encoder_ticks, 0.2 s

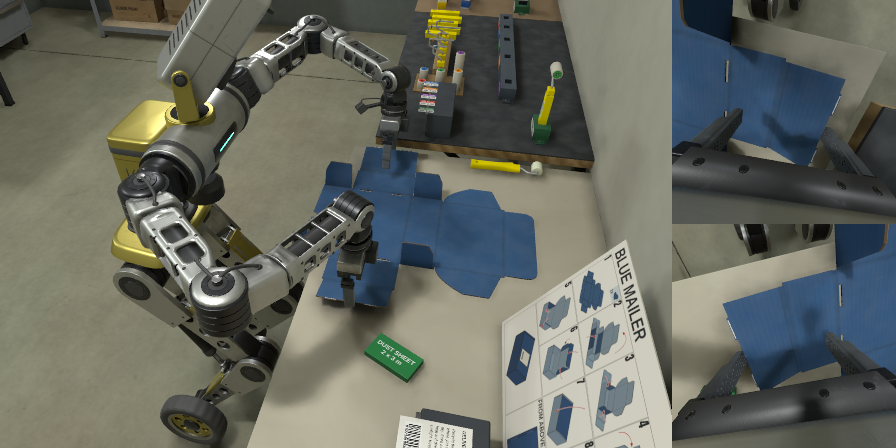R joints 90 44 -89 107 -86 83 -118, 426 -134 831, 0 15 -99, -1 99 15, 110. L joints 113 69 -118 104 -77 77 -148, 418 328 830, 1 -15 -99, -2 99 -15, 110. Torso joints 282. Base. Camera 580 -882 1658, -19 72 -66, 97 24 -1
3067,2546,1033,3266,1067,2990,708,110,3337,2837,702,3233,1176,2926,366,110,282,0,0,2048

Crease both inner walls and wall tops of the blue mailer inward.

3074,2554,1077,3267,1119,2971,702,110,3347,2849,740,3221,1255,2939,338,110,281,0,0,2048
